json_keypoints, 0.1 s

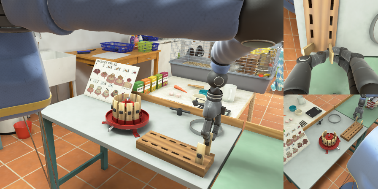R 722 -426 930, 5 2 -100, 95 29 5, 4, tips 0 -13 176, 15 13 178, -15 13 177. Base. Camera -22 -906 1415, 58 74 -34, 80 -60 4
{"arm": {"points": [716.2, -427.9, 1050.3, 710.4, -429.1, 929.8, 732.9, -422.2, 931.0], "thumb": [0.0, -13.1, 175.8], "index": [15.2, 12.6, 177.6], "middle": [-15.2, 13.5, 177.2]}, "base": [0.0, 0.0, 0.000]}

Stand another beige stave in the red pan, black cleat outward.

{"arm": {"points": [716.1, -421.9, 1090.9, 712.0, -422.6, 970.5, 730.9, -416.1, 971.5], "thumb": [0.0, 13.5, 161.6], "index": [15.2, -8.0, 168.3], "middle": [-15.2, -6.1, 168.6]}, "base": [0.1, 0.0, 0.000]}
